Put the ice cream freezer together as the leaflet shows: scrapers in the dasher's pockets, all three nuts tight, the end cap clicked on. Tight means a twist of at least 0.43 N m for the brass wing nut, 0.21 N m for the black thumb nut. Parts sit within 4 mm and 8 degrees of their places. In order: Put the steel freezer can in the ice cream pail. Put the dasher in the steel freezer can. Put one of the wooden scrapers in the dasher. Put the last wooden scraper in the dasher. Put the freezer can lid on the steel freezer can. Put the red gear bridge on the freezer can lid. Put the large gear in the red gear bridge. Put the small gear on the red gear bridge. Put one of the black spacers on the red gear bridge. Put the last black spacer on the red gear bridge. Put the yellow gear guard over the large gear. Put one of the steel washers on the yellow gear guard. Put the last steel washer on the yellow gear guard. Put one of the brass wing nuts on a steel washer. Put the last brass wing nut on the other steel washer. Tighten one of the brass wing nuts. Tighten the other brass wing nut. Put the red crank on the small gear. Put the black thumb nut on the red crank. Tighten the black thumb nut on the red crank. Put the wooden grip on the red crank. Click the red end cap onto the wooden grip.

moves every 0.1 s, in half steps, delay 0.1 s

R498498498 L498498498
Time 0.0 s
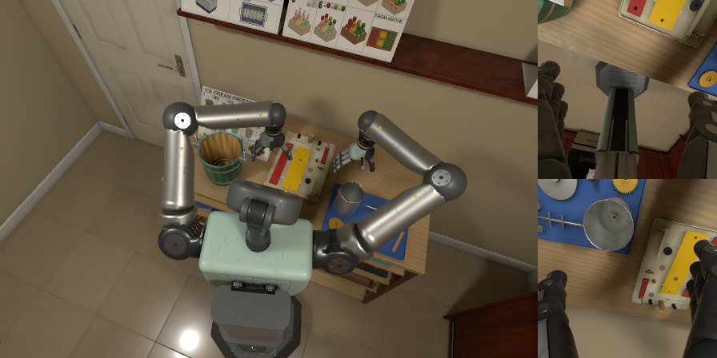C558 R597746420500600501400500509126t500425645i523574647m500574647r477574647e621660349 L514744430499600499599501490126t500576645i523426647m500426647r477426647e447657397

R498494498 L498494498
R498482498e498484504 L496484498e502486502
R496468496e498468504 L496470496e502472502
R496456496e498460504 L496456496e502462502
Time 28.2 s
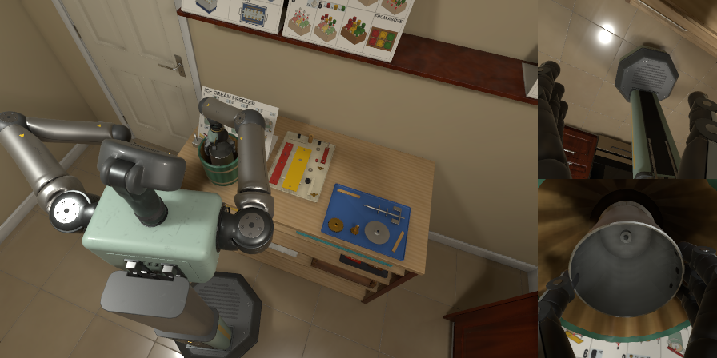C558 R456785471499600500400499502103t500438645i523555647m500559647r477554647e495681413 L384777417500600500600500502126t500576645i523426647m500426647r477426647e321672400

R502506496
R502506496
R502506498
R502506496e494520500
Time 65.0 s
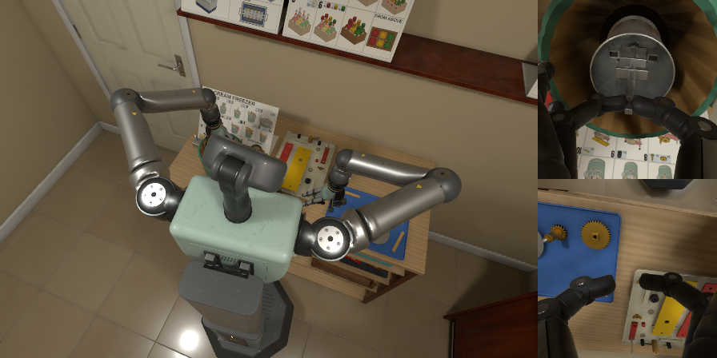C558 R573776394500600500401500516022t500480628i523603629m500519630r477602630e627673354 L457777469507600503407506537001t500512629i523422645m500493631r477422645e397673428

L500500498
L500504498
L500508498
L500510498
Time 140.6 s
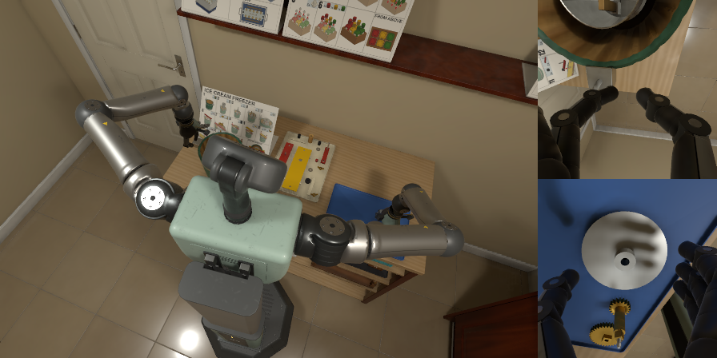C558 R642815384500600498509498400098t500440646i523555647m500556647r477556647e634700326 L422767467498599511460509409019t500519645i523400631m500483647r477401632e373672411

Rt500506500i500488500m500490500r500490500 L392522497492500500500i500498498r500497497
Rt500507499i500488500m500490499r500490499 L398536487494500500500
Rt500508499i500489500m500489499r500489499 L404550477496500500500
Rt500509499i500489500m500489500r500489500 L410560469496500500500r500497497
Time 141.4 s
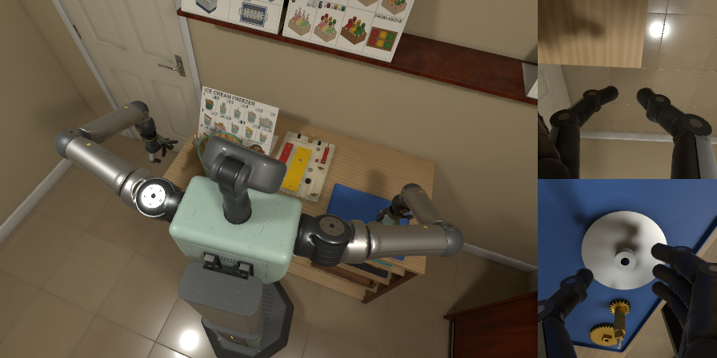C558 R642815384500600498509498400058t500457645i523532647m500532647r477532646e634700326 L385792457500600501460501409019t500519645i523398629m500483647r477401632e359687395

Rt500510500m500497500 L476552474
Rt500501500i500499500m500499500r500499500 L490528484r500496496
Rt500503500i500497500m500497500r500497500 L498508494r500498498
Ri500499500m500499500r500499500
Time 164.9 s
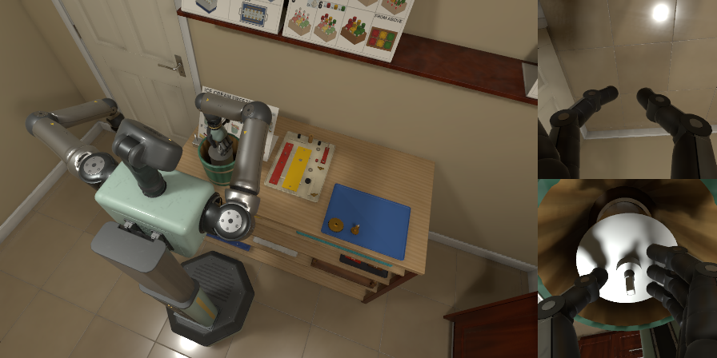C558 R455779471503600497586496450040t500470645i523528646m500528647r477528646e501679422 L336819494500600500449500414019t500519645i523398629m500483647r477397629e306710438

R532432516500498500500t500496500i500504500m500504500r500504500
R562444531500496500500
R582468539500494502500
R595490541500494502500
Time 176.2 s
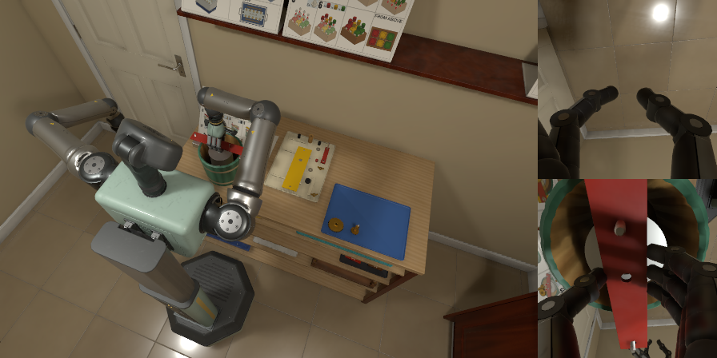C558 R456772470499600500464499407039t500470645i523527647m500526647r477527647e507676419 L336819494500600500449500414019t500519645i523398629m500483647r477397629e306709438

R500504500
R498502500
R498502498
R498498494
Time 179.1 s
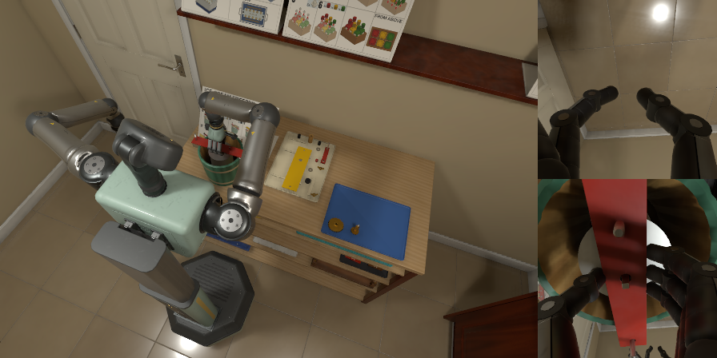C558 R456778470499600500464499407039t500469645i523526647m500525646r477526647e507680421 L336819494500600500449500414019t500519645i523398629m500483647r477397629e306709437

R502498496
R502500494
R502502494
R502502492
R504502492
R506502494
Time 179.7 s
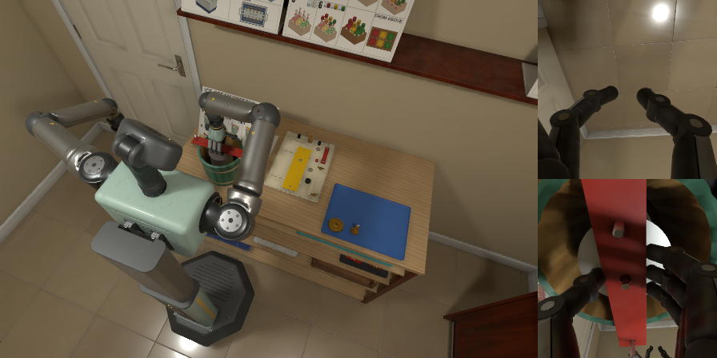C558 R456779470499600500464500407039t500469645i523526647m500525646r477526647e507680421 L336819494500600500449500414019t500519645i523398629m500483647r477397629e306709438

R506502498
R504502500
R502502502
R498502500
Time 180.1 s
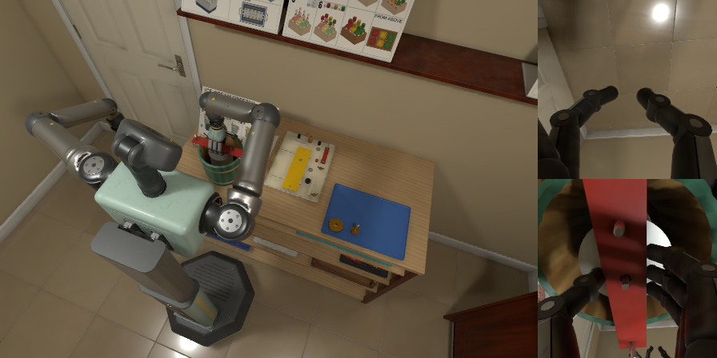C558 R456779470499600500464499407039t500469645i523526647m500526646r477526647e507680421 L336819494500600500449500414019t500519645i523398629m500483647r477397629e306709438

R498502498
R496500498
R496496496
R496496492
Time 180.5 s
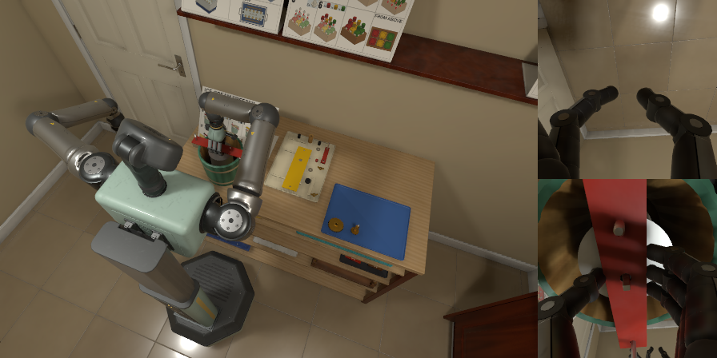C558 R456779470499600499463499407039t500469645i523526647m500526646r477526647e506681421 L336819494500600500448500414019t500519645i523398629m500483647r477397629e306709438

hold
R500498494
R502498494
R502502494
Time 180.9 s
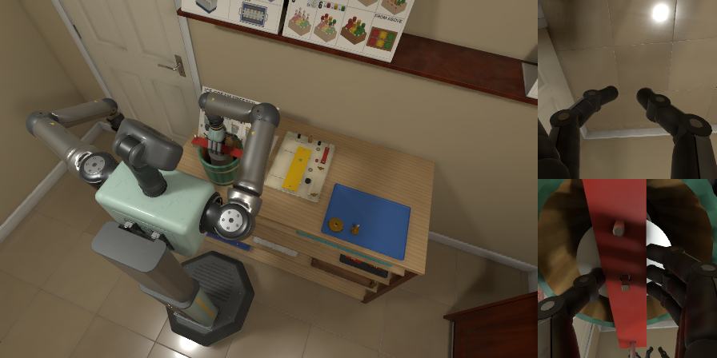C558 R456779470499600500464499407039t500469645i523526647m500525646r477526647e507681421 L336819494500600500449500414019t500519645i523398629m500483647r477397629e306709438

R502504494
hold
hold
R504500496
R506502496t500513497i500496499m500493498r500495498
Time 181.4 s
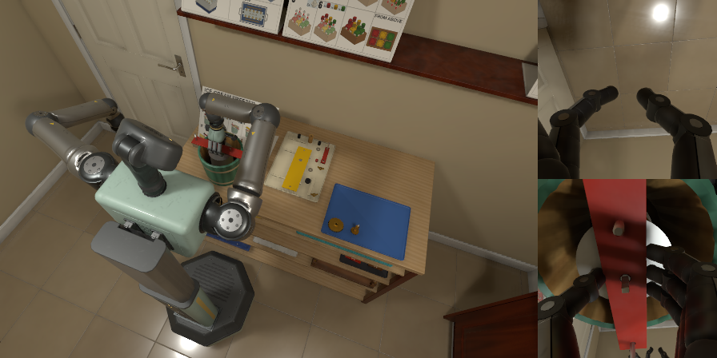C558 R456780470499600500464499407039t500469645i523526647m500526646r477526647e507681421 L336819494500600500449500414019t500519645i523398629m500483647r477397629e306709437

Rt500504499i500499499m500497499r500498499
Rt500499500i500501500m500501500r500501500
hold
Rt500499500i500501500m500501500r500501500
Rt500499500i500501500m500501500r500501500
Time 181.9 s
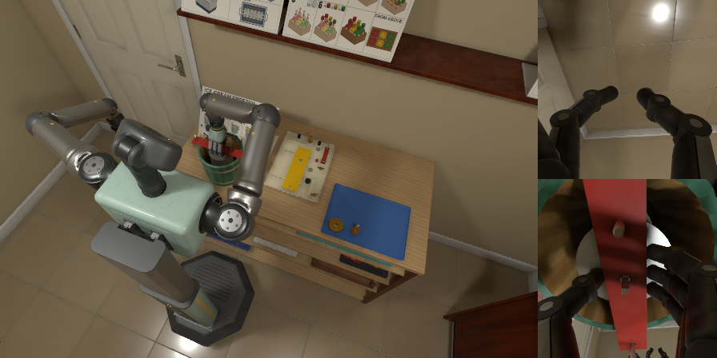C558 R457780470499600500464499407042t500467645i523527647m500527646r477527647e507681421 L336819494500600500449500414019t500519645i523398629m500483647r477397629e306709438

Rt500497500i500503500m500503500r500503500
Rt500493500i500508500m500508500r500508500
Ri500508500m500508500r500508500
Rt500496500
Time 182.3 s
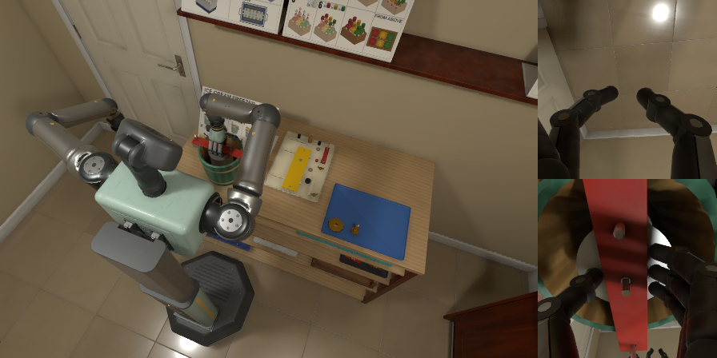C558 R457780470499600500464499407053t500463645i523533647m500533646r477533647e507681421 L336819494500600500448500414019t500519645i523398629m500483647r477397629e306709438

Rt500499500
Rt500501500
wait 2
R514468494500510500500
R530440488500524500500t500498500i500502500m500502500r500502500
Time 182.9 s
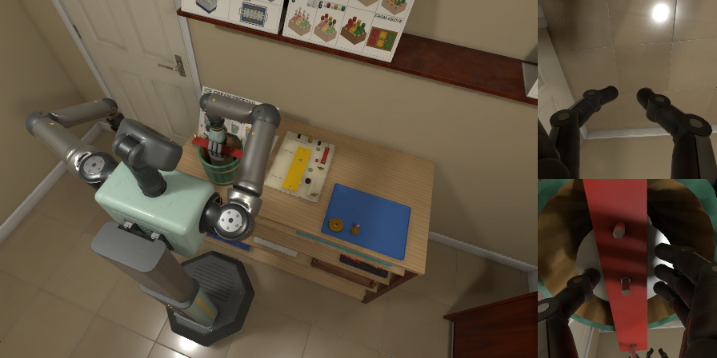C558 R457780470499600499463499407056t500462645i523536647m500536646r477536647e509680421 L336819494500600500449500414019t500519645i523398629m500483647r477397629e306709438

R554428479500542500500t500495500i500506500m500506500r500505500e546462469
R576432471500558500500t500491500i500509500m500509500r500509500e555452457
R590440465500566500500t500489500i500511500m500511500r500511500e563456449
R595454459500564500500t500490500i500510500m500510500r500510500e563462445
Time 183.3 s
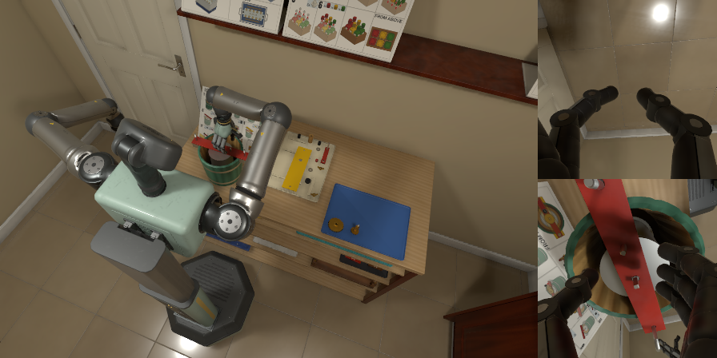C558 R470765465499600501432500427067t500457645i523542647m500542646r477542647e522670411 L336819494500600500449500414019t500519645i523398629m500483647r477397629e306709438

R597470457498564498500e567474443
R601482453498566498500e569490443
R599498451498564500500m500501500e565492439
R601510449500566500500e563500437
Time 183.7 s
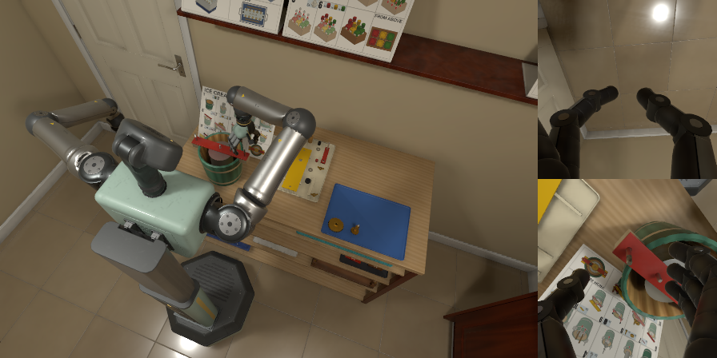C558 R492759456499600500405499468083t500449645i523550647m500550647r477549647e538666396 L336819494500600500448500414019t500519645i523398629m500483647r477397629e306709438

R597522449500566498500t500499500e565518441
R595532449500564498500e563532445
R591542451500564500500e557536447
R589550451498566500500
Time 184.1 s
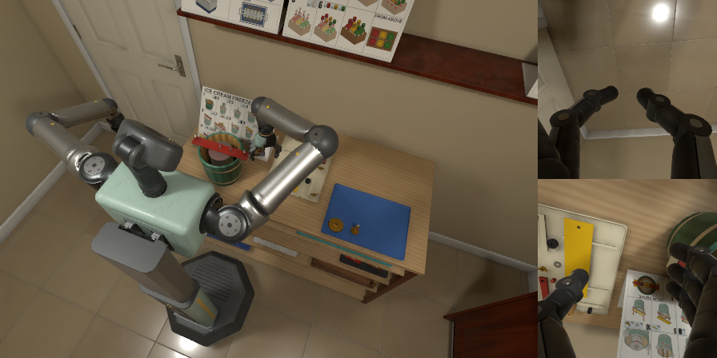C558 R513765445499600501402499518083t500449645i523550647m500550647r477550647e553672382 L336819494500600500449500414019t500519645i523398629m500483647r477397629e306709438

R583554453498564500500
R583560453500564498500
R581566453500564498500
R577568455500564498500
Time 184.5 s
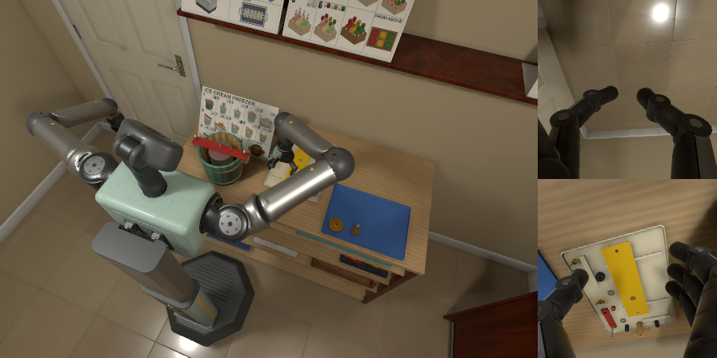C558 R532778435499600501423499563083t500449645i523550647m500550647r477550647e563683371 L336819494500600500449500414019t500519645i523398629m500483647r477397629e306709438

R575570457500566498500
R575568457502564500500
R579564453502564500500
R583558451500566498500
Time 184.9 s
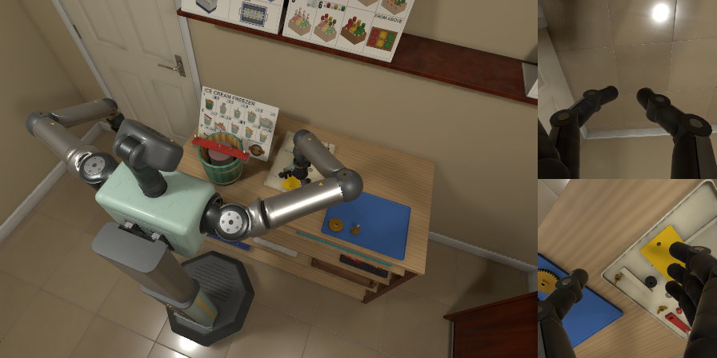C558 R549794426499600501462499593083t500449645i523550647m500550647r477550647e569694359 L336819494500600500449500414019t500519645i523398629m500483647r477397629e306709438

R585552449500566498500
R585546447500564500500
R587542443500566500500
R585538443502564498500
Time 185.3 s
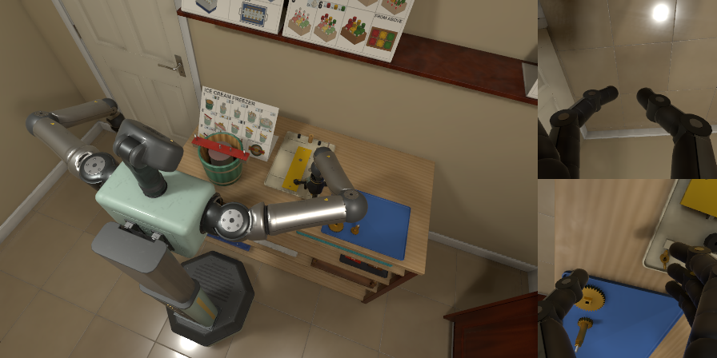C558 R568805415500600501513499599083t500449645i523550647m500550647r477550647e571702347 L336819494500600500449500414019t500519645i523398629m500483647r477397629e306709438

R587536441502564498500e503534452
R585536441500564498500e502532462
R579534443500560498500
R569530451500554498500
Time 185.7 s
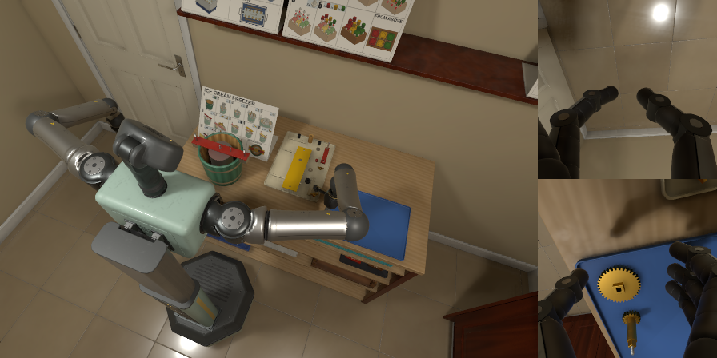C558 R587814403501600501558499581083t500449645i523550647m500550647r477550647e572708337 L336819494500600500449500414019t500519645i523398629m500483647r477397629e306710438

R548520465500538500500
R526510480500520500500
hold
hold
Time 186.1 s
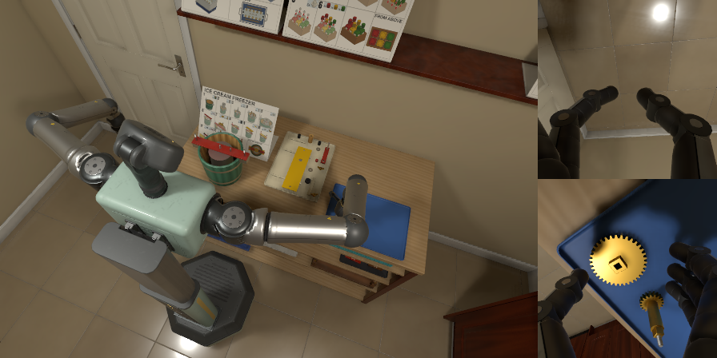C558 R597818396500600501576499565083t500449645i523550647m500550647r477550647e572710336 L337819494500600500449500414019t500519645i523398629m500483647r477397629e306710438

R498498498
hold
hold
R498502496
R494504494
